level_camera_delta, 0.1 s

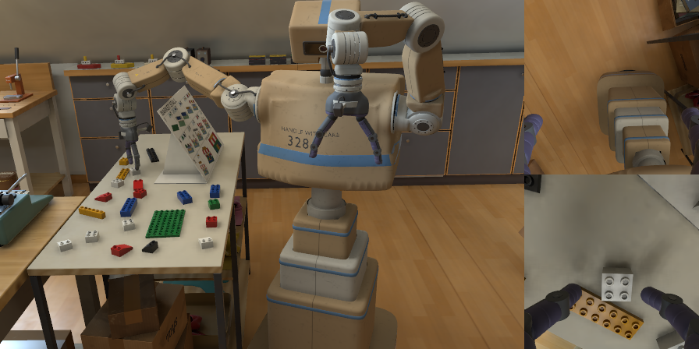R -497 627 1688, 0 100 0, 52 0 -86, 55, tips 0 -36 146, 0 35 147. L 177 374 1025, 0 100 0, -94 0 35, 126, tips 0 75 146, 0 -74 147. Base. Camera 666, -1 38 93, 100 3 0

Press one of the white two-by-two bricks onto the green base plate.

R500507500500500500501t500500500i500500500 L500500500500500500500 B500500500
